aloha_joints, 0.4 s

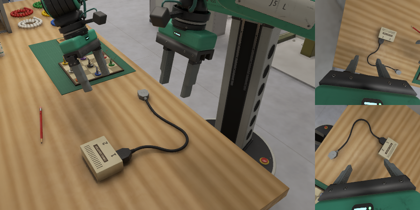R joints 68 36 -67 90 -91 83 -67, 635 -125 164, -4 39 -92, 90 42 14, 100. L joints 78 33 -70 101 73 -97 53, 627 130 248, 21 -5 -98, -18 -98 1, 54. Torso joints 682. Camera 1019 412 559, -61 -51 -60, -64 77 0
[1.367, 0.585, -1.216, 1.763, 1.272, -1.701, 0.920, 0.49, 1.188, 0.629, -1.167, 1.573, -1.592, 1.450, -1.177, 0.91, 0.682]

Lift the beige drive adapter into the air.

[1.340, 0.533, -1.240, 1.761, 1.194, -1.641, 0.921, 0.49, 1.129, 0.583, -1.146, 1.453, -1.619, 1.317, -1.001, 0.91, 0.682]
